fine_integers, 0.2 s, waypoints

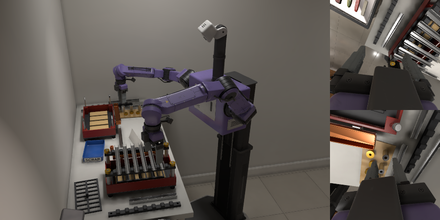R 375 -605 983, 0 1 -100, 8 -100 0, 38. L 601 300 1162, 0 0 -100, 0 -100 0, 94. Base. Camera 1119 1343 1975, -43 -78 -46, -87 49 -1
37515,-60527,98318,-31338,-1304,-68,3768,60072,30013,116240,31414,3,1,9400,0,0,0

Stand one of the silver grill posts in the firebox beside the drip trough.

37390,-60735,96772,-31354,-1080,-64,3768,60135,30033,116191,31421,1,-11,9400,0,1,-1
